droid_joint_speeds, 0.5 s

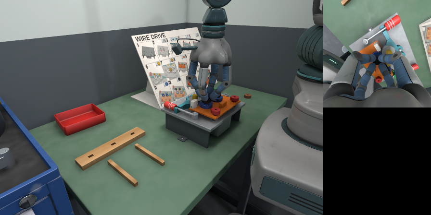R joints 81 -115 3 121 0 56 119, 341 3 132, 0 0 -100, 8 -100 0, 17, tips 0 -18 157, 18 0 157, 0 18 157, -18 0 157. Torso joints 571. Base. Camera 133 524 364, 52 -72 -45, -82 -58 -1

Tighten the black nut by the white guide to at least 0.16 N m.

[0.21, -0.17, 0.10, -0.12, 0.02, 0.02, 1.28, 0.89, 0.000, 0.000, 0.000, 0.002, 0.000, 0.002, 0.000, 0.000, 0.000, 0.000, 0.000, 0.000, 0.000, 0.000, 0.000, 0.000]
